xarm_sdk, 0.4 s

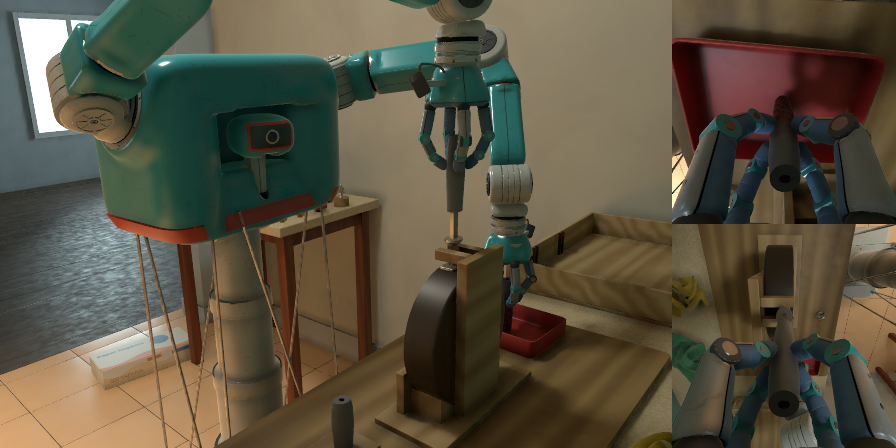R 477 10 375, 0 0 -100, -67 75 0, 19, tips 0 -16 122, 16 0 121, 0 16 121, -16 0 122. L 458 252 86, 2 1 -100, 73 68 2, 22, tips 0 18 122, 18 0 122, 0 -18 122, -18 0 122. Base. Camera 836 -669 500, -63 73 -26, 77 64 -4
right.set_servo_cartesian([476.6, 9.6, 375.5, 179.9, 0.1, -138.2])
right.set_gripper_position(129)
right.move_thumb(0.0, -16.1, 121.6)
right.move_index(16.2, 0.0, 121.3)
right.move_middle(0.0, 16.4, 121.5)
right.move_ring(-16.4, 0.0, 121.6)
left.set_servo_cartesian([457.6, 252.0, 85.5, 178.8, 0.6, 133.1])
left.set_gripper_position(149)
left.move_thumb(0.0, 17.6, 122.1)
left.move_index(18.1, 0.0, 122.0)
left.move_middle(0.0, -18.0, 121.8)
left.move_ring(-17.6, 0.0, 122.2)
base.move(0.0, 0.0, 0.0)

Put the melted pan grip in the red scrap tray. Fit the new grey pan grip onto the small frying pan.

right.set_servo_cartesian([476.8, 9.8, 336.1, 179.9, 0.1, -138.2])
right.set_gripper_position(28)
right.move_thumb(0.0, 0.0, 112.5)
right.move_index(-5.9, 0.0, 108.2)
right.move_middle(0.0, -6.6, 107.5)
right.move_ring(7.6, 0.0, 106.6)
left.set_servo_cartesian([457.4, 251.6, 96.7, 179.4, 0.4, 133.1])
left.set_gripper_position(280)
left.move_thumb(0.0, 28.5, 122.7)
left.move_index(28.2, 0.0, 122.6)
left.move_middle(0.0, -28.1, 122.5)
left.move_ring(-28.8, 0.0, 122.9)
base.move(0.2, 0.0, 0.0)
